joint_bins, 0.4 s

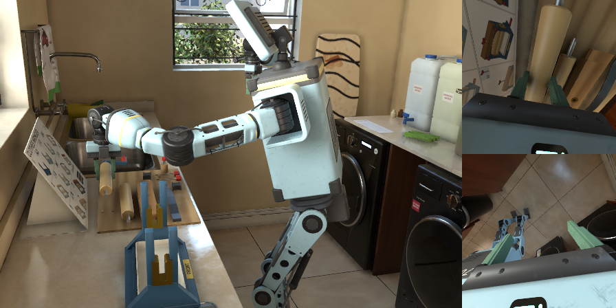R joints 147 86 -92 134 -58 115 -125, 249 -376 294, 0 0 -100, 0 -100 0, 110. L joints 88 39 -57 64 67 -102 -43, 595 378 98, 0 1 -100, -87 -49 0, 40. Torso joints 482. Base. Camera -174 1678 666, 23 -92 -31, -97 -25 3

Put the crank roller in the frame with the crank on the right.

128 128 128 128 129 128 128 255 151 163 117 164 149 112 134 69 128 128 128 128
